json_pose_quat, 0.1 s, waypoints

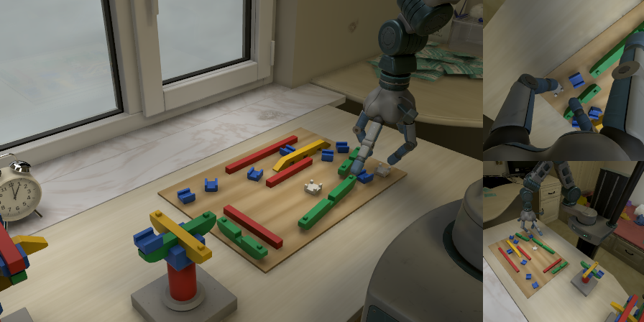R 400 -267 71, 0 1 -100, 99 14 0, 35, tips 0 -27 158, 124 0 138, 0 28 158, -124 0 138. Base. Camera -33 565 568, 63 -59 -51, -68 -73 1
{"arm": {"position": [0.400, -0.267, 0.071], "rotation": [0.004, -0.657, -0.754, -0.003], "gripper": 0.035, "thumb": [0.000, -0.027, 0.158], "index": [0.124, 0.000, 0.138], "middle": [0.000, 0.028, 0.158], "ring": [-0.124, 0.000, 0.138]}, "base": [0.000, 0.000, 0.000]}

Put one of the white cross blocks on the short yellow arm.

{"arm": {"position": [0.402, -0.288, 0.058], "rotation": [0.003, -0.676, -0.737, -0.003], "gripper": 0.036, "thumb": [0.000, -0.026, 0.158], "index": [0.123, 0.000, 0.139], "ring": [-0.123, 0.000, 0.139]}, "base": [0.000, 0.000, 0.001]}
